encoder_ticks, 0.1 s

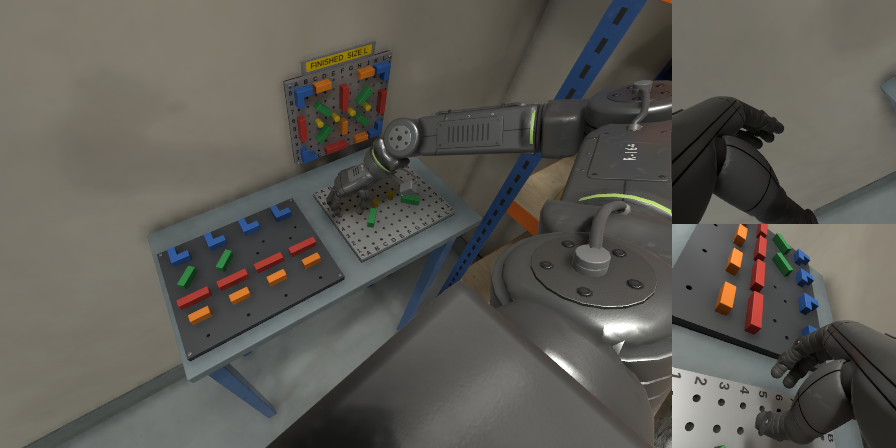R joints 67 82 -93 103 113 -37 -55, 436 -343 946, 1 1 -100, 55 83 1, 30, tips 13 18 105, 20 60 105, 5 61 106, -8 34 54, -18 33 49. L joints 143 61 -128 129 81 -67 67, 460 220 1209, 0 0 -100, -100 0 0, 81, tips 13 10 103, 18 -89 104, 3 -90 105, -11 -90 102, -24 -88 86. Torso joints 818. Base. Head -38 53. Camera 111 -47 1480, 47 -37 -80, -62 -78 0
2809,2978,987,3220,3337,1629,1425,30,13,18,105,20,60,105,5,61,106,-8,34,54,-18,33,49,3677,2739,594,3513,2970,1288,2813,81,13,10,103,18,-89,104,3,-90,105,-11,-90,102,-24,-88,86,818,0,0,2048,1610,2650

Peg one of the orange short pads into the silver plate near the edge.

2818,2996,959,3328,3068,1720,1811,30,13,18,105,20,60,105,5,61,106,-8,34,55,-18,33,50,3677,2739,594,3514,2970,1288,2813,81,13,10,103,18,-89,104,3,-90,105,-11,-90,102,-24,-88,86,818,0,0,2048,1610,2650
